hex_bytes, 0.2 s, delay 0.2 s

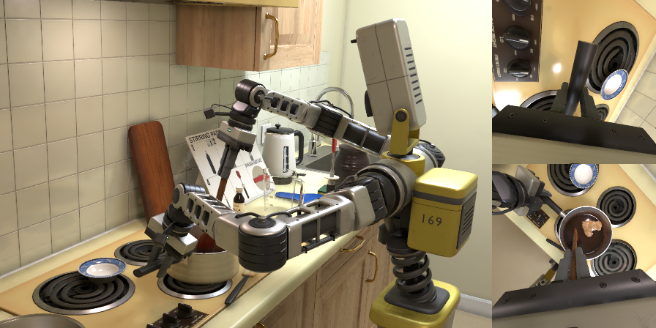R -40 385 1401, -28 95 -10, -45 -4 89, 9. L -187 580 1248, -37 91 20, -78 -42 46, 23. Base. Camera 673, 1 25 97, 100 -4 0

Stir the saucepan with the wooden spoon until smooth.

80B95F8207A580C7E2FFF800800800800800800D7B800800800
